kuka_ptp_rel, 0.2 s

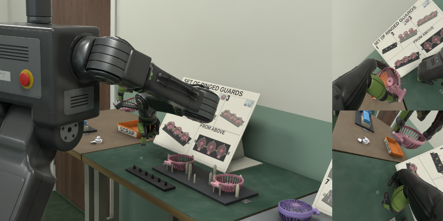R joints 62 24 -85 93 38 -57 46, 510 6 54, 1 -1 -100, 85 53 0, 9, tips 18 30 106, 18 65 108, 6 43 74, -10 40 66, -21 39 59. L joints 82 43 -92 106 38 -52 60, 569 105 192, 24 -6 -97, -90 35 -25, 82, tips 15 1 125, 23 -95 126, 6 -96 126, -10 -43 56, -22 -42 51. Torso joints 463. Base. Camera -819 -929 555, 82 52 -22, 54 -84 3

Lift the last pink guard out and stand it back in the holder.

R: GRIP(8.5)
L: GRIP(66.4)
L: SET_thumb({thumb_x 0.3, thumb_y 1.0, thumb_z 0.0})
L: SET_index({index_x 0.8, index_y 1.0, index_z -0.2})
